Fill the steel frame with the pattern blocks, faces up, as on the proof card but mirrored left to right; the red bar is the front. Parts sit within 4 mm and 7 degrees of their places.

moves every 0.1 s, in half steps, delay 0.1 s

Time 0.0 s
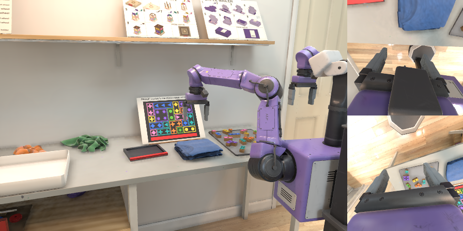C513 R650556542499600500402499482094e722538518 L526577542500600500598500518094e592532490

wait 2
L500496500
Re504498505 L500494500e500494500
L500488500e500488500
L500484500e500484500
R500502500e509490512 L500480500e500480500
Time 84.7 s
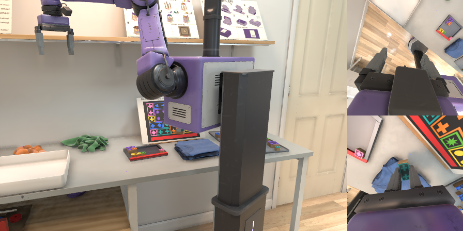C513 R505608598500600500526500597024e584526605 L393500485500600500572500570094e476456479

R396500412498438501500
R399500402499438503500
R404506398499438503500
R412512397501438502500e388512478
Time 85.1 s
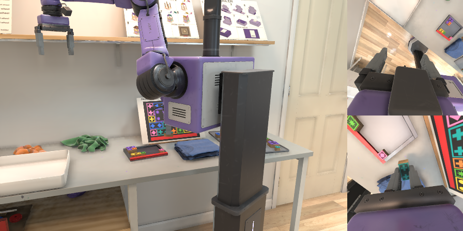C513 R488608585500600500492500600024e565526605 L393500485500600500572500570094e476456479

R423524404500444500500e399520473
R436534414500452500500
R451542431498464501500
R464546448499472503500
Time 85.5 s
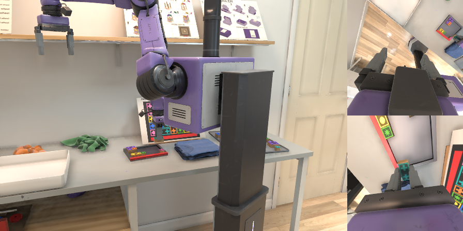C513 R477613571501600500465500594024e550529601 L393500485500600500572500570094e476456479

R478544466499482503500
R487538479
R494528490
R499516496500498500500
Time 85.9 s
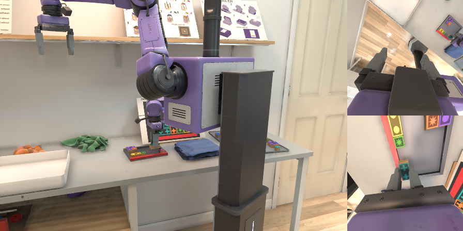C513 R474619566500600500458500591024e545533599 L393500485500600500572500570094e476456479

R499508498
hold
hold
hold
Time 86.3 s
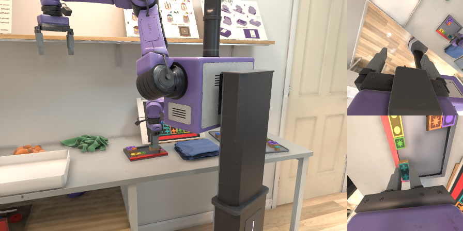C513 R474620566500600500457500590024e545534598 L393500485500600500572500570094e476456479

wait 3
R500502500
R500506500500502500500
R500512500
R500516500
R503516501
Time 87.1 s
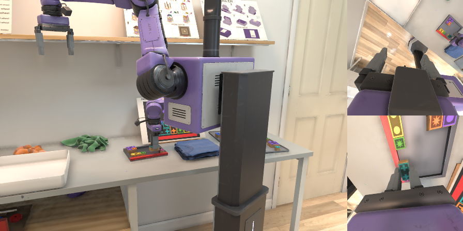C513 R474622566500600500458500591024e545534598 L393500485500600500572500570094e476456479

R503514501
R503516501
R503518501
R502520499
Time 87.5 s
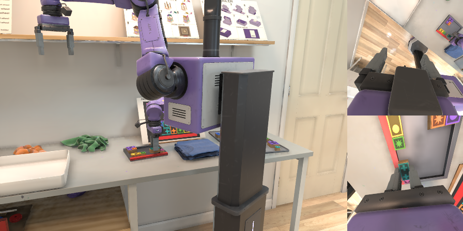C513 R474624566500600500458500591024e545536598 L393500485500600500572500570094e476456479

R502520499
hold
R502510499
hold
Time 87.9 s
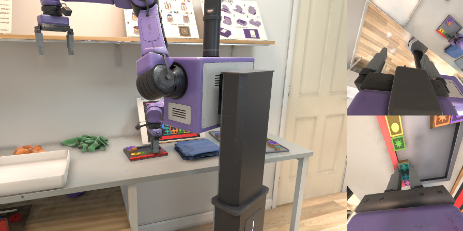C513 R475627566500600500458500591024e545537597 L393500485500600500572500570094e476456479

hold
hold
R500500500
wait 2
R500500500500500500536
hold
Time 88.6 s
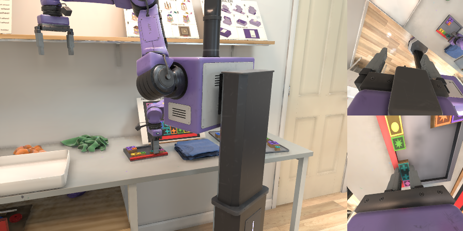C513 R475627566500600500458500591027e544537597 L393500485500600500572500570094e476456479

hold
hold
R500492500
R500476500
R512460502
